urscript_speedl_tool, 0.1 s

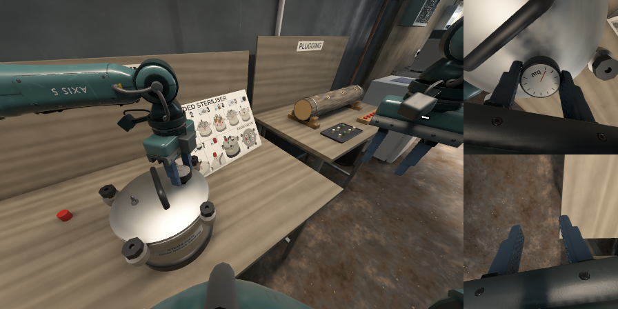R 314 205 244, 0 100 0, -71 0 71, 44. L -123 267 276, 0 100 0, 29 0 96, 45. Base. Camera 476, 0 61 80, 100 0 0

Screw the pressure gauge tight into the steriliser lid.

speedl(in_tool([0.000, 0.000, 0.000, 0.00, 0.00, 0.00]), a=5) # right
rq_move(153) # right
speedl(in_tool([0.000, -0.001, 0.000, -0.05, -0.02, 1.95]), a=5) # left
rq_move(160) # left
set_base([0.000, 0.000, 0.00])
